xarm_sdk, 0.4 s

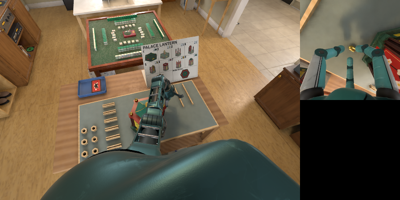R 418 -409 57, -2 7 -100, 5 100 7, 34, tips 0 -25 153, 22 13 153, -22 13 153. Base. Head -37 57. Camera 86 -42 834, 43 -33 -84, -60 -80 0
arm.set_servo_cartesian([417.5, -408.6, 57.3, 175.9, -1.2, 177.0])
arm.set_gripper_position(195)
arm.move_thumb(0.0, -25.1, 152.6)
arm.move_index(22.0, 12.7, 152.6)
arm.move_middle(-21.9, 12.7, 152.6)
base.move(0.0, 0.0, 0.0)
head.move(-36.9, 57.1)

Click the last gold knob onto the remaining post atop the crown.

arm.set_servo_cartesian([415.7, -407.4, 67.7, 179.9, 0.1, 173.1])
arm.set_gripper_position(193)
arm.move_thumb(0.0, -24.8, 152.6)
arm.move_index(22.7, 13.2, 152.6)
arm.move_middle(-22.6, 13.2, 152.6)
